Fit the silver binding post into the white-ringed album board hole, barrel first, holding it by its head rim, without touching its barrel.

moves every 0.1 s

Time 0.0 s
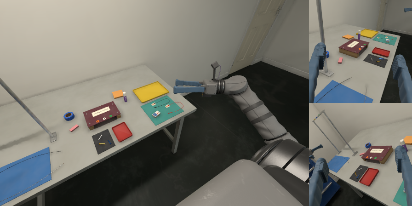C543 R520590378402510518521537591124e613608292 L357607297554507584583508445124e375609179

L500500500500500500483
L504503504497499502500
L511508511492498505460
L521514521486497509460
L531520531480495513460
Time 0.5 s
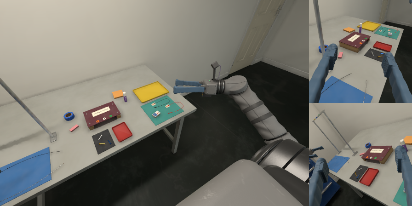C543 R520590378402510518521537591124e613608292 L361610302552519584584507446074e375607178

L539525540477494515479
L546528546476494515484e478482521
L549529549476494513500e479487537
L551529551476494511495e482495553
L552530552477494510500e488502567
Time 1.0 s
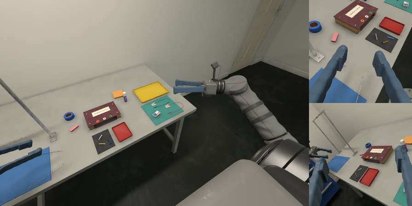C543 R520590378402510518520537591124e613608292 L381622321539555574587505450050e367601188

L552530553477494508500e495506578
L553531553477495507500e502507586
L552531552477495506497e509504592
L552533551476495507500
L551534549474495507500
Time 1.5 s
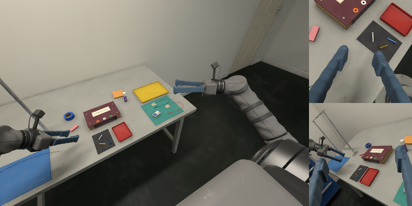C543 R520590378402510518520537591124e613608292 L402636342529579554590497456047e368604223

L550536547471494509500
L548538544468494511500e537464609
L541537537467493514500e543451606
L530532528468494517500e549444596
L518524518474494516500e551452577
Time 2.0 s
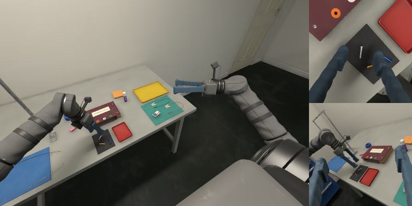C543 R520590378402510518520537591124e613608292 L420652358511598514594495465047e383590266

L509517511480496514500
L504511506487497510500
L502507503
L501504501
hold
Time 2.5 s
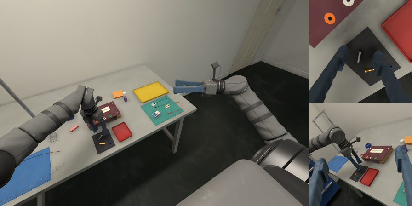C543 R520590378402510518521537591124e613608292 L422656360500600499595500469047e397581281

hold
L500501500
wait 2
L501504501500500500475
L501509502
L501515503
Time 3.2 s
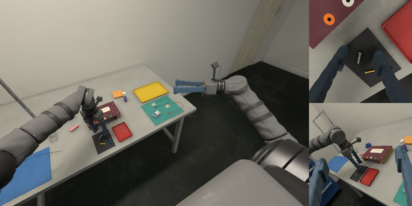C543 R520590378402510518521537591124e613608292 L422657361500600500595500469047e398582281

L501518503
L501516502
L501513501
L500510500e500501500
L500507500e499498500
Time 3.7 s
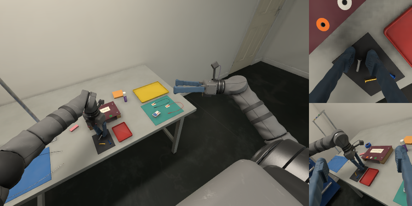C543 R520590378402510518521537591124e613608292 L422663361500600499595500469022e401584282

L500505500
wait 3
L500503500500500500490
L500503500500500500490
L500503500500500500490
hold
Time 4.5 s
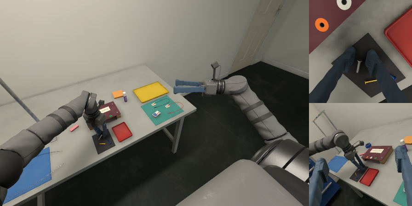C543 R520590378402510518521537591124e613608292 L422663361500600500595500469021e400583282

hold
L499503500500500500495
hold
hold
L500502500500500500497
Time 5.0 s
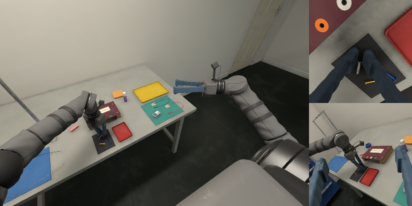C543 R520590378402510518521537591124e613608292 L422664361500600500595500469009e401583282

L500502499
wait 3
L500499499
L500494499
L500486500
L500478501501500499500
L501474503505501496500
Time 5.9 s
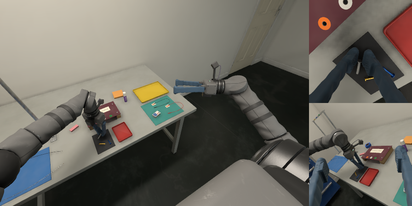C543 R520590378402510518521537591124e613608292 L422660361500600500595500469009e399582282

L501472506511503491500
L501469511519505485500
L501464516527508480500
L500462523534509477500
L500463528539510475500
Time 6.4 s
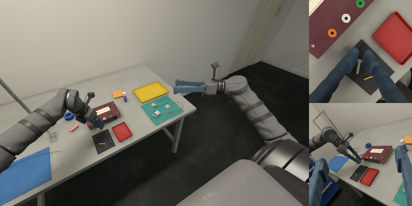C543 R520590378402510518520537591124e613608292 L423647366521594526591491460009e384586269

L499470532542510475500
L498478534544509475500
L496488533544508476500e520561464
L495497531544506478500
L494505525541503480500
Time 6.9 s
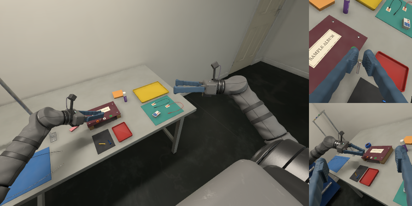C543 R520590378402510518521537591124e613608292 L423638379555553565580490441009e385606254

L495511519538501482500
L496513513531499485500
L498512508524498489500
L500510504515498493500
L500508502508499496500
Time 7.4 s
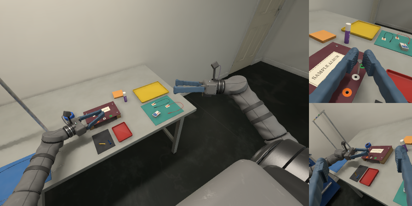C543 R520590378402510518521537591124e613608292 L422642385562511578578500438009e401618255

L500506501
L500505501
hold
hold
hold
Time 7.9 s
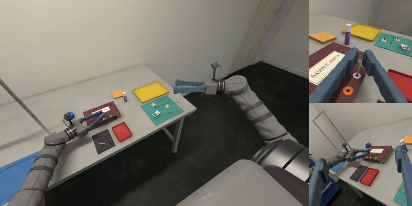C543 R520590378402510518521537591124e613608292 L422644385562508578578500438009e403618256

hold
L500501500
L500502500501500501500
L500503500
L500503500
L500503500
L500503500
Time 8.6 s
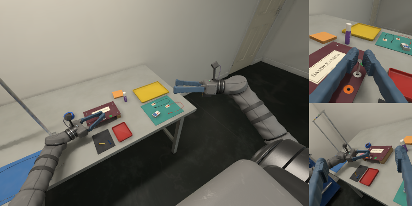C543 R520590378402510518521537591124e613608292 L422645385562508578578501438009e403618257

L500503500
L500503500
hold
hold
hold
L500503500
